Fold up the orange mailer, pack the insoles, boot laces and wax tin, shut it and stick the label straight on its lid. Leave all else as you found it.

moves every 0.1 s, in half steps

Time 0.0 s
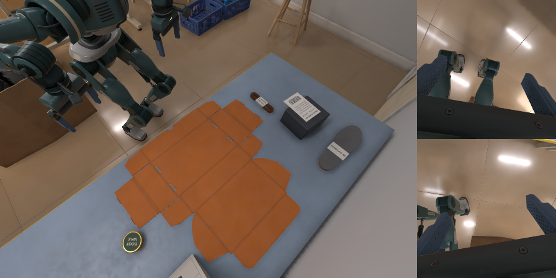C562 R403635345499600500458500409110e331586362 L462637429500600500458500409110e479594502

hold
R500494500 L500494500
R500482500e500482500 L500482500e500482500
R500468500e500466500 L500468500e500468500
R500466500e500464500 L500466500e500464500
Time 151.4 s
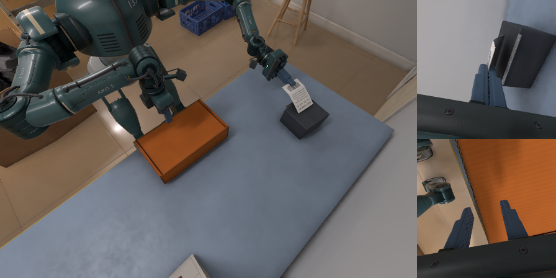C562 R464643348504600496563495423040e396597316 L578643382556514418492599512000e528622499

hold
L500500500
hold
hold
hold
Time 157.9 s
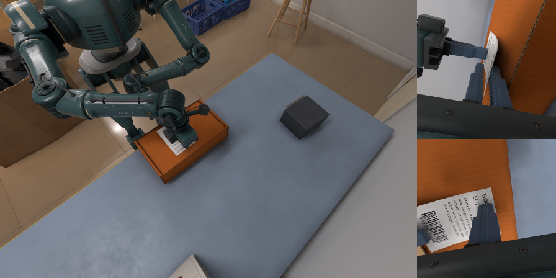C562 R481654328504600503565499424000e405604336 L466651342564517425489599513010e489651431

L489498514
L476498527
L468500536e493506500
L466506537
L475522529
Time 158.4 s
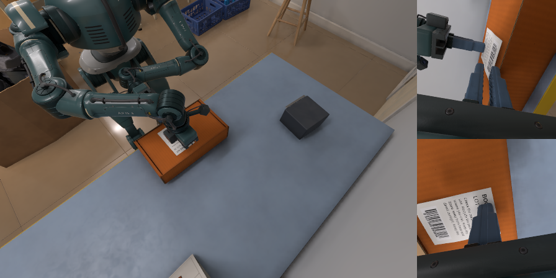C562 R481654328504600503565499424000e405604336 L459651351564517425489599513010e488652431

L485542516
L500544500
R498514503 L510536490
R485514516 L510520490
R471514531 L504510495
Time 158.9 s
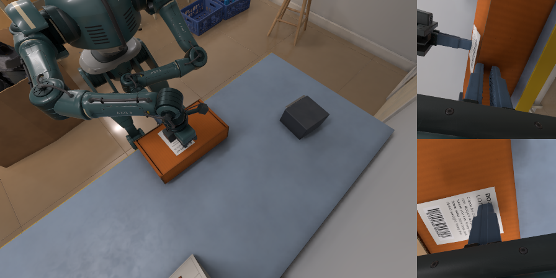C562 R480655329505600502565498424000e403604335 L459659351564516425489599512010e487656434

R463514542
R463514545
R462514546
R462514546506500502500
R461514544
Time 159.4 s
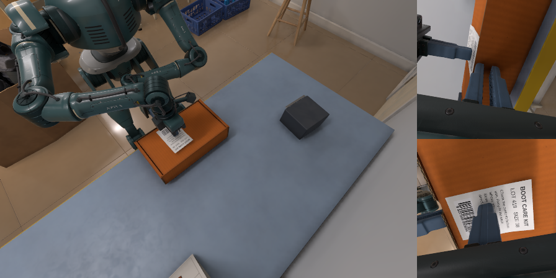C562 R471655340505600502565498424000e395606330 L459660351564517425489599513010e486656434

R466514542e476502489
R475514529
hold
hold
hold
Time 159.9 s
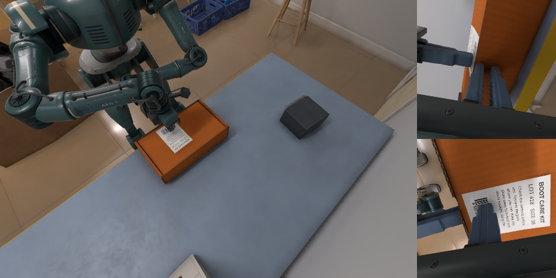C562 R467655344505600503565499424000e391605328 L459660351564517425489599513010e486656434

R495484504 L500482513506504502504
R494456501503502502513 L499466527511508506514
R487434487502508497500 L510460533517514508500
R475438476504512495524 L522466530523518510513
R469448468505514494500 L529468528526520512500e555468530
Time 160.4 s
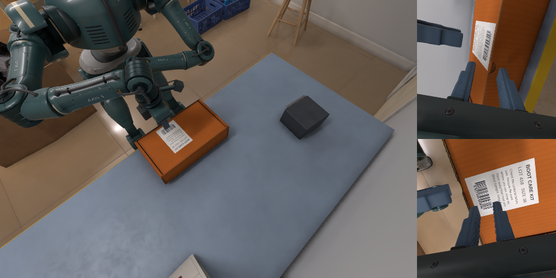C562 R464644341506600504561500421020e388601327 L462652357555530422486595526032e494653438

R468458466506514492520 L531468529526520512510
R468462466505516491500 L531468529527520511500
R467464467503516492519 L531470529527520511510
R467464467505516494500 L530470530526520512500
R467464464506516492518 L530470530526520512510
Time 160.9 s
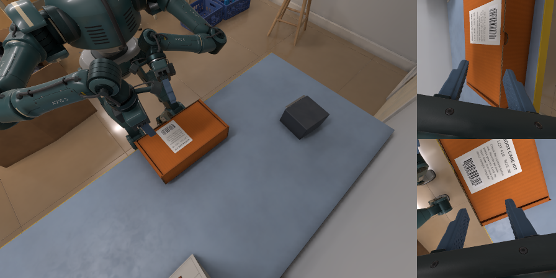C562 R454633332516598508548499412058e375599324 L471643366534556424484583554055e507644447

R467464464506516492500e454486495 L530470530527520511500
R467464467506514492518 L530470533527520511511
R468462466503514492500 L530470533527520514500
R470466467503514492500 L530468533527522514510
R480478480504510495500 L530468533526522512500
